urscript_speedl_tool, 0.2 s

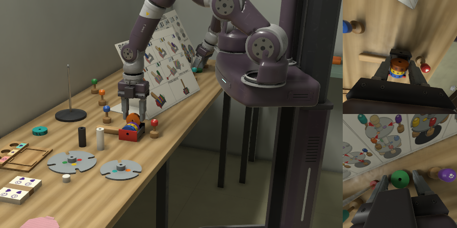R 146 623 2251, -35 91 21, 52 0 86, 68. L -112 578 1460, 1 100 -1, 96 -1 -27, 49. Base. Camera 643, 1 36 93, 100 -2 0

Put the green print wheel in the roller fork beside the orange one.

speedl(in_tool([0.000, -0.003, 0.008, 0.02, -0.02, 0.00]), a=5) # right
rq_move(132) # right
speedl(in_tool([-0.009, -0.001, 0.050, 0.00, 0.00, 0.00]), a=5) # left
rq_move(132) # left
set_base([0.000, 0.000, 0.00])
